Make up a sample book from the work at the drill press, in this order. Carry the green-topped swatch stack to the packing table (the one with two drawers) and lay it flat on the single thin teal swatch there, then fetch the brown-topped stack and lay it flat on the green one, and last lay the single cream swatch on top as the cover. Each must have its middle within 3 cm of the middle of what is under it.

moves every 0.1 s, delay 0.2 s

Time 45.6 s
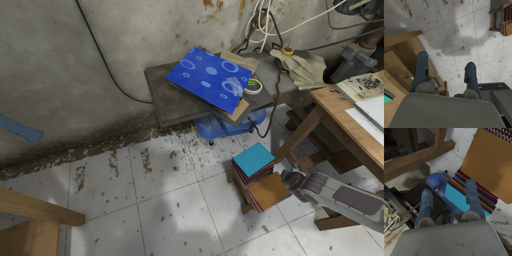C555 R602676313533575557463566434064e598586248 L421562286504599515597500475072e432529215 E497554

R530527515501501500500
R526531513
R520533510
R511532506
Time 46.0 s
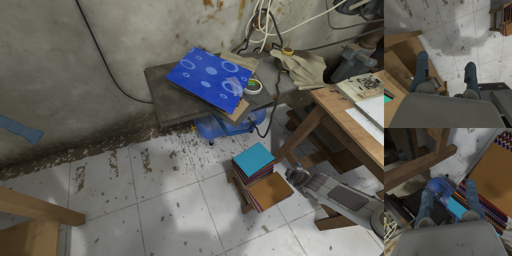C555 R611683317533575557462566435064e596592250 L421562286504599515597500475072e432529215 E497554

R505526502
R501519500
R500513500
R497508499
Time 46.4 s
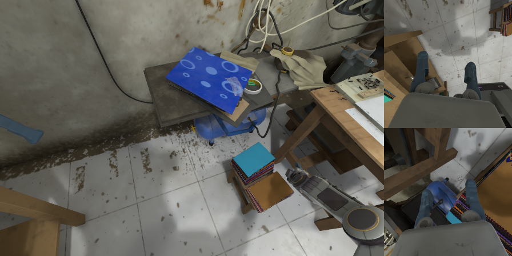C555 R616694320533575557462566435064e591604252 L421562286504599515597500475072e432529215 E497554

R493504497
R487502493
R481502490
R478501488
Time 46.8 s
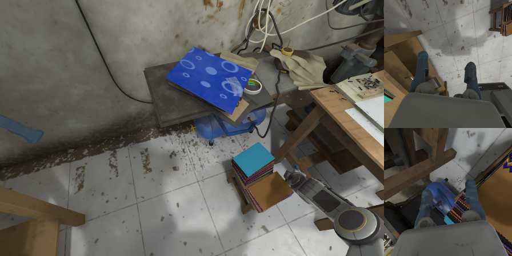C555 R615697320533575557462566435064e589607252 L421562286504599515597500475072e432529215 E497554

R478501489
R480500491
R483500492
R487501494
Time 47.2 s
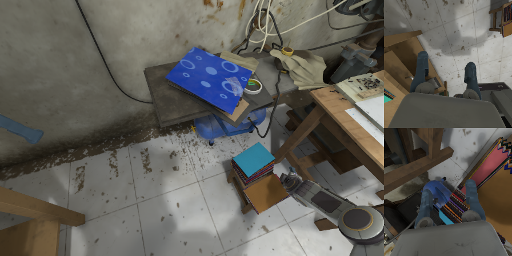C555 R609697316533575557462566435064e590603252 L421562286504599515597500475072e432529215 E497554

R492499496
R497491498
R499482499
R491476495501500499500
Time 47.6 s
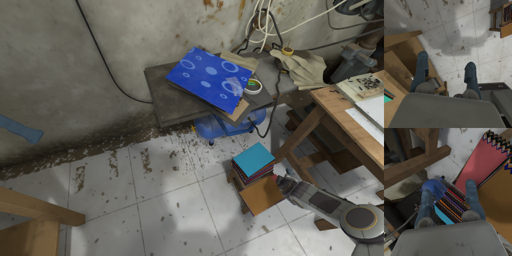C555 R605697314533575557462566435064e591602252 L421562286504599515597500475072e432529215 E497554

R478476489503500499500
R462483480506501498500
R450490474507501498500
R443496470508501497500
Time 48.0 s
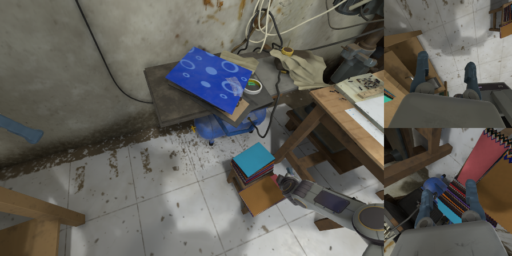C555 R602690313534574558463567436064e593596252 L421562286504599515597500475072e432529215 E497554

R440497470508501497500
R440498469509501497500
R439499469509501498500
R439499469509500498500
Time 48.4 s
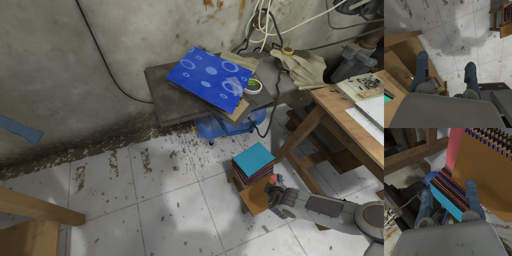C555 R586688304537568563464573442064e592596253 L421562286504599515597500475072e432529215 E497554

R440501470509500497500
R448508474512501496500
R458518479515502495500
R470530484519503494500
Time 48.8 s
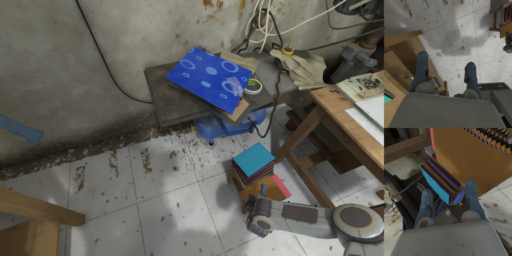C555 R564687293539560570466580451064e585615251 L421562286504599515597500475072e432529215 E497554

R478537489521503493500
R484538492522502493500
R487534495520501494500
R490527496516501496500
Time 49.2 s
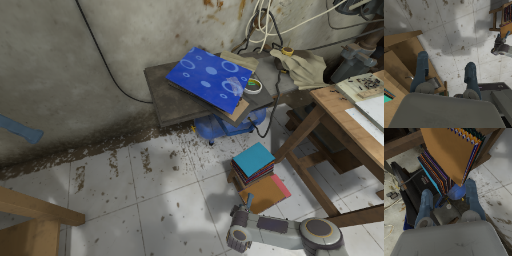C555 R554697288545542579470590469064e570630249 L421562286504599515597500475072e432529215 E497554

R493520497512501497500
R495512498
hold
R499502500
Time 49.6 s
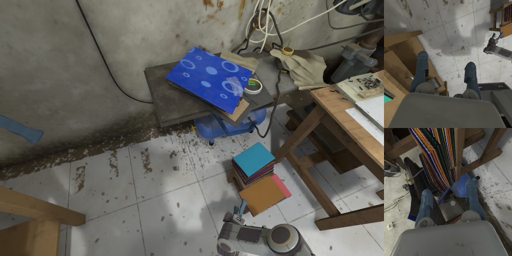C555 R551705287548524584475596486064e557637245 L421562286504599515597500475072e433529215 E497554

hold
hold
hold
R506500503
R513500506500499500500
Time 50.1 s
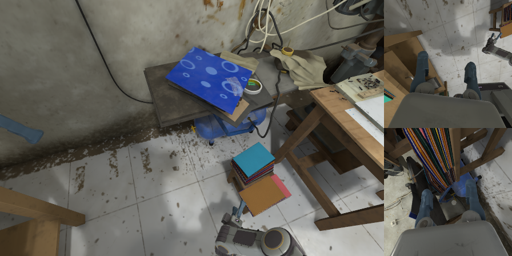C555 R551706287548523585475596488064e556637245 L421562286504599515597500475072e432529215 E497554

R521499510
R525498512
R524496512
R520495510
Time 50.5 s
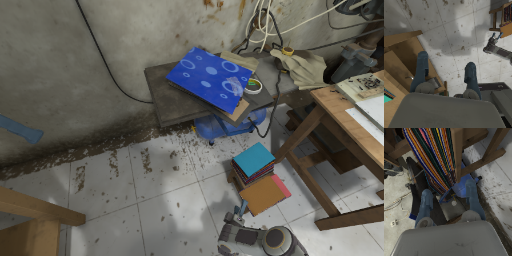C555 R555706289547523585476596487064e559635246 L421562286504599515597500475072e432529215 E497554

R514494507
R510494505
R506496503
hold
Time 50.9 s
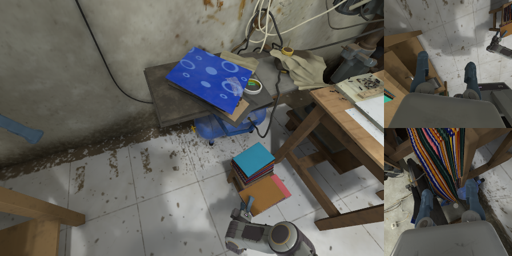C555 R561705292547523585476596487064e562633249 L421562286504599515597500475072e432529215 E497554

hold
hold
hold
R500500500500500500460
R500500500500500500460
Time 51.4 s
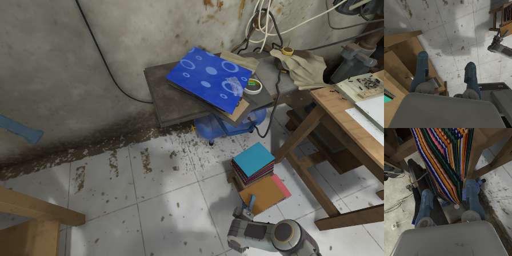C555 R562704293547523585476596487064e562632249 L421562286504599515597500475072e432529215 E497554

R500500500500500500460
R500500500500500500460
R500500500500500500467
hold
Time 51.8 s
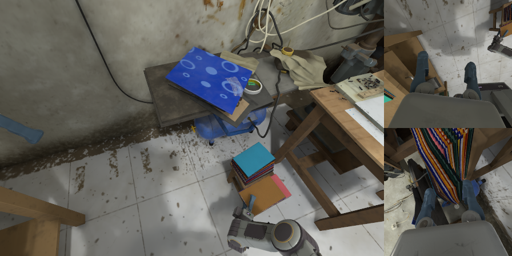C555 R562704293547523585476596487048e562632249 L421562286504599515597500475072e432529215 E497554

hold
hold
R500500500500500500495
hold
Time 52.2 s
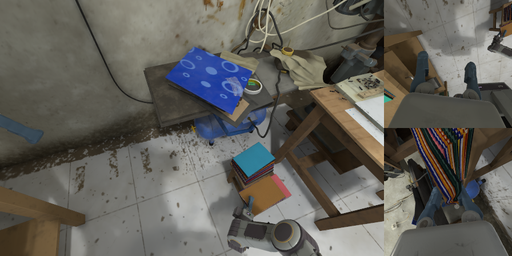C555 R562704293547523585476596487022e562632249 L421562286504599515597500475072e432529215 E497554

R500498500500500502500
R501493500499500504500
R503486501497500507500
R505478502495500510500
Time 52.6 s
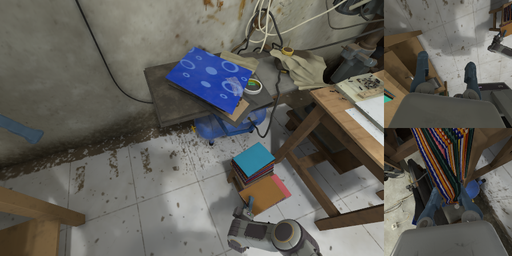C555 R562703293547524585474596487021e564631249 L421562286504599515597500475072e432529215 E497554

R509471505494500514500e531465515
R514465508492500517500
R520461510493500515500
R525458513
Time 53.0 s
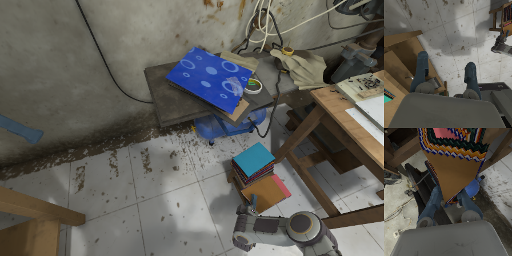C555 R565695293542536583461590481021e573621254 L421561286504599515597500475072e432529215 E497554

R530457515
R533458517499501501500
R533456516
R528453514
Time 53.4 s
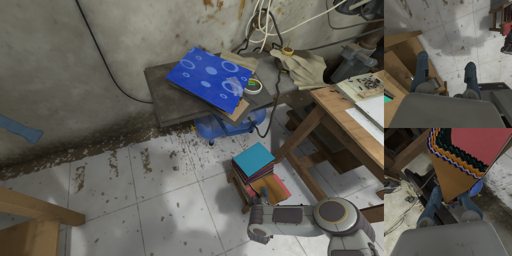C555 R573682298538543582453585477021e581603258 L421561286504599515597500475072e432529215 E497554

R522449510e511448496
R515446507e514452490
R506442509501499499500
R495438515502497499500
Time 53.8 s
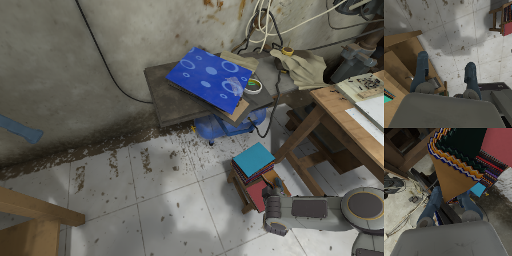C555 R581666301539544581453585476021e585586257 L421562286504599515597500475072e432529215 E497554

R487434520503494499500
R481432524503493499500
R480431524503493499500e499451480
R479431523503493499500
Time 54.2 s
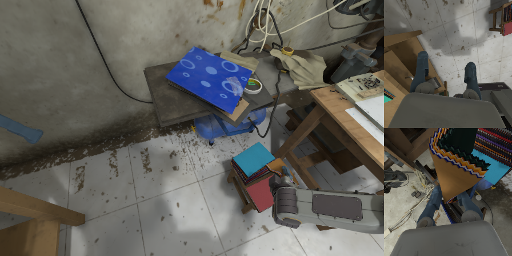C555 R578645307535542584454586475021e588570252 L421561286504599515597500475072e432529215 E497554

R478431521503491499500
R477431519504490499500
R476432516505486498500
R475433513506482498500
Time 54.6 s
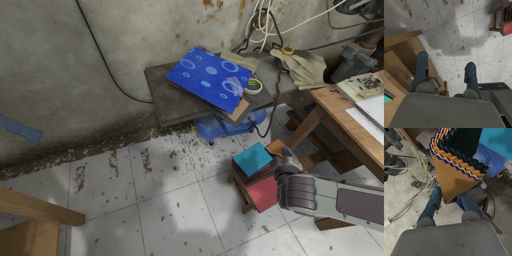C555 R571623314527540588457587474021e589556244 L421561286504599515597500475072e432529215 E497554

R475435510507478498500
R474435508508476498500
R474435505508475498500
R473435503508475497500
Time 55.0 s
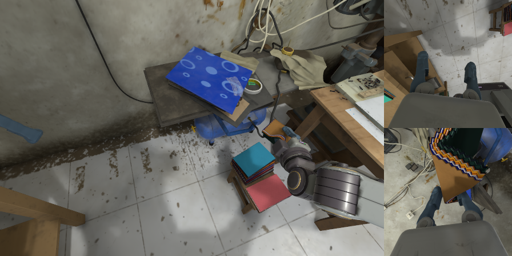C555 R563602317509534594465589471021e596551231 L421561286504599515597500475072e432529215 E497554

R474437500508475497500e526515475
R475440498509475497500e526523483
R478446496509475498500e525529489
R482452494509476498500e521530493
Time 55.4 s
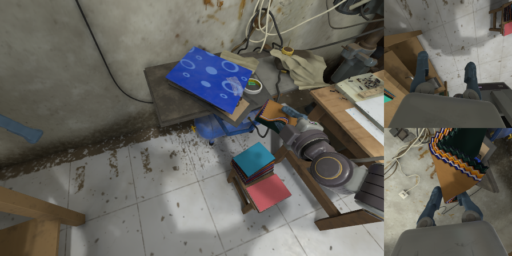C555 R554582318483526595476593470021e604554222 L421561286504599515597500475072e432529215 E497554

R484458493508476498500e517527496
R485461492508476498500e512522499
R486463491508476498500e508514498
R487464489508476498500e504507498
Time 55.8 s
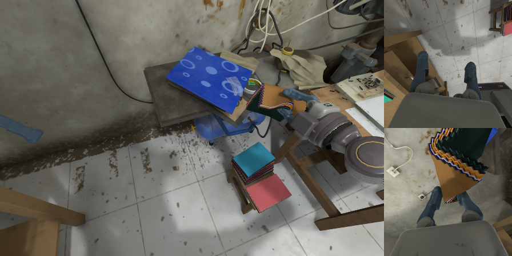C555 R549568316461519590485595473021e609560221 L421561286504599515597500475072e432529215 E497554

R487465488508476498500
R487465487508475498500
R486465486508475498500
R486465486508476498500
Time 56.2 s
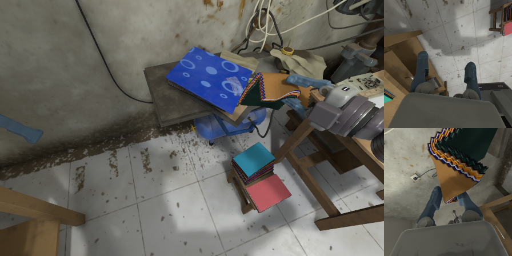C555 R544555312436513576495598479021e610563220 L421561286504599515597500475072e432529215 E497554

R487467487507477498500
R489471488506479498500
R491476490505483499500
R493481492505487499500
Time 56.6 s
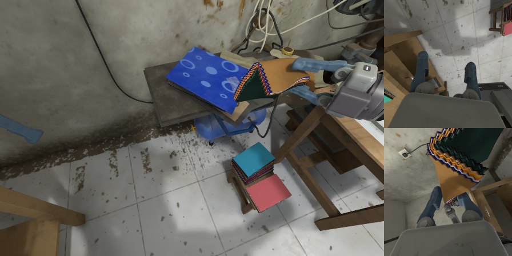C555 R539544307418509557502599487021e608561223 L421561286504599515597500475072e432529215 E497554

R495487495503491499500
hold
R499497499501498500500
hold
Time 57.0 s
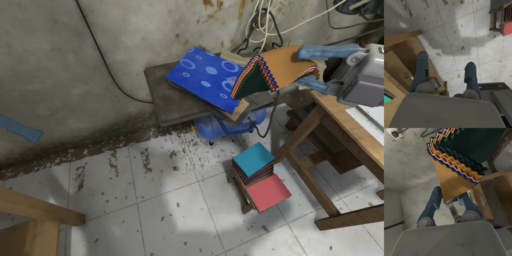C555 R537539305412509547505599491021e606559225 L421561286504599515597500475072e432529215 E497554

hold
B500500501
B500501507
B500504517
B500506531
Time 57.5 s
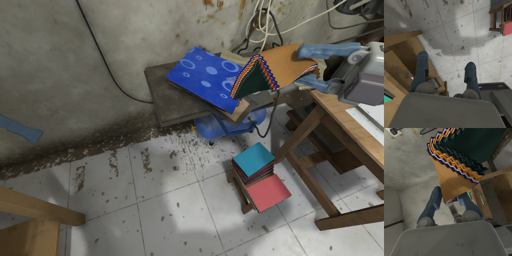C555 R537539305412508547505600492021e606559225 L421561286504599515597500475072e432529215 E497554

B500508543
B500510554
B499512563
B499514571
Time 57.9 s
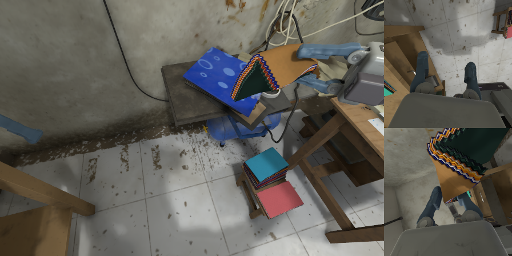C555 R537539305412508546505600491021e606559225 L421561286504599515597500475072e432529215 E497554

B499515576
B499515579
B499515579
B499515578
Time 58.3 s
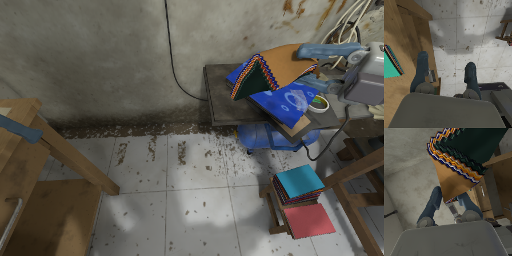C555 R537539305412508546505600491021e607559225 L421561286504599515597500475072e432529215 E497554

B499514574
B500512568
B500511559
B500509549
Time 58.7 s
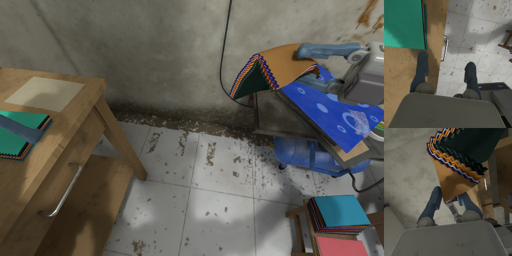C555 R537539305412508546505600491021e607559225 L421561286504599515597500475072e433529215 E497554

B500508538
B500505526
B500503513
B500501507
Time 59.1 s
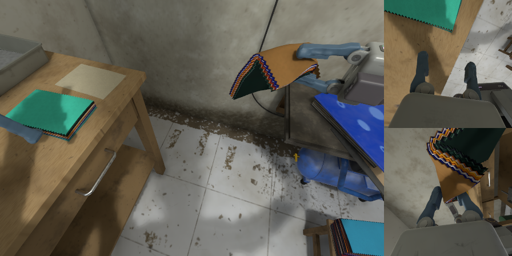C555 R537539305412508547505600491021e607559224 L421561286504599515597500475072e433529216 E497554

B502501513
B503503526
B505506540
B506508551
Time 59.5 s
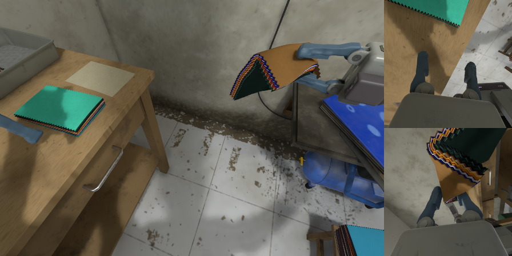C555 R537539305412508547505600491021e606559225 L422561286504599515597500475072e432529215 E497554

B508509561
B508510568
B509511574
B509511578
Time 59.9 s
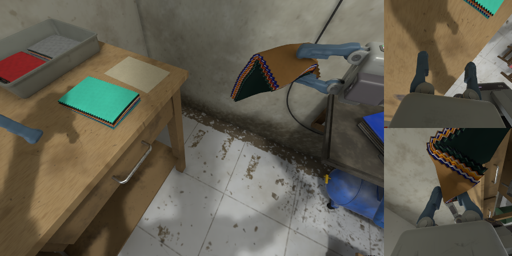C555 R537539305412508546505600491021e606559225 L421561286504599515597500475072e432529215 E497554

B509512581
B509512580
B509511576
B508510571
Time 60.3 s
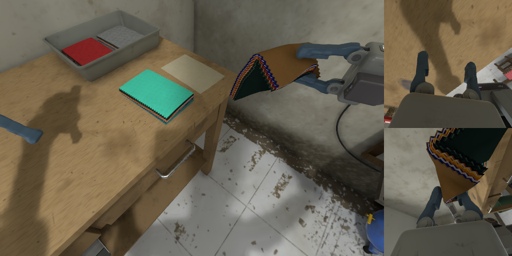C555 R537539305412508546505600491021e606559225 L421561286504599515597500475072e432529215 E497554

B507509564
B507508556
B506506545
B504505533
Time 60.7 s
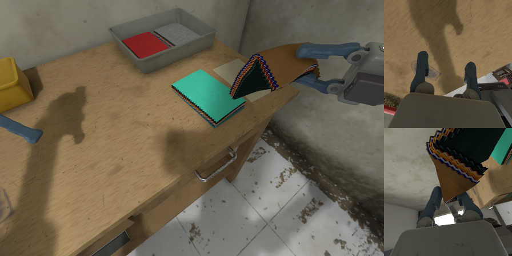C555 R537539305412508546505600492021e608559222 L421561286504599515597500475072e433529216 E497554

B502503521
hold
hold
hold
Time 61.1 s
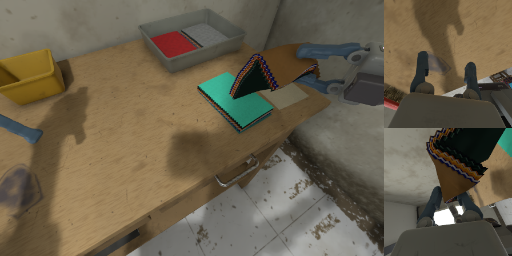C555 R537539305412508547505600491021e607559225 L421561286504599515597500475072e432529215 E497554

hold
hold
hold
hold
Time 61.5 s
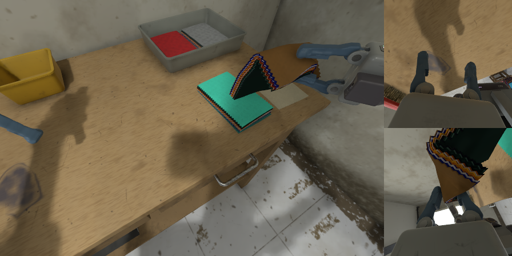C555 R537539305412508547505600492021e607559225 L421561286504599515597500475072e432529215 E497554

hold
R494502509500499500500
R487504520500498500500
R478506533500497500500
R473507542500496500500
